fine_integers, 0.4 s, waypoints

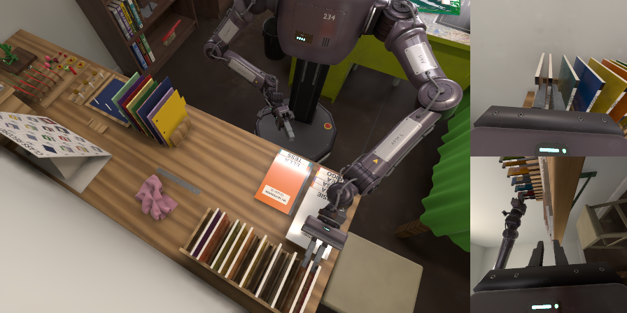R 382 33 14, 78 63 0, 0 0 -100, 20. L 838 212 181, 97 -11 -20, -11 -99 0, 10. Base. Camera 929 99 950, -37 -23 -90, -40 92 -8
38198,3263,1420,-14521,7009,-6964,1951,83843,21177,18084,23706,-1318,19445,1033,0,0,0

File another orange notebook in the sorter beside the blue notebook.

38203,3283,1446,-14524,7003,-6970,1951,77267,19733,17845,24161,-1687,18095,2433,-2,6,4
